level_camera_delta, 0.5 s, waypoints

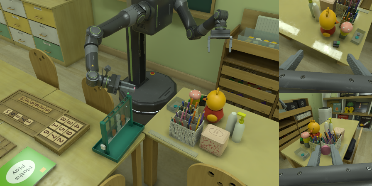R -54 774 1059, 96 27 -8, -8 -1 -100, 24. L 463 738 1381, -7 81 -59, -96 10 25, 110. Camera 1580, -1 60 80, 100 2 0

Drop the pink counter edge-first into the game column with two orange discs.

R438505472493536476476 L500500500500500500500
